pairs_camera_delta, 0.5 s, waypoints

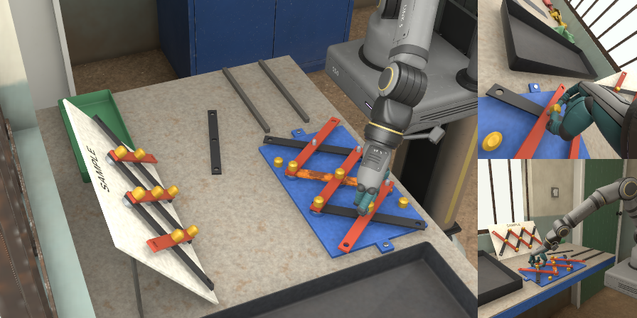R 219 83 1107, -2 75 66, -52 56 -64, 4, tips 15 28 89, 15 52 93, 6 38 53. Base. Camera 830, 2 -75 -66

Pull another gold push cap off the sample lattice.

position x=-67 y=+31 z=-27 grip=-4 thumb thumb_x=+1 thumb_y=+8 thumb_z=-4 index index_x=+2 index_y=-11 index_z=-6 middle middle_x=+0 middle_y=+0 middle_z=+0 | base forward=+0 left=+0 turn_left=+0.0
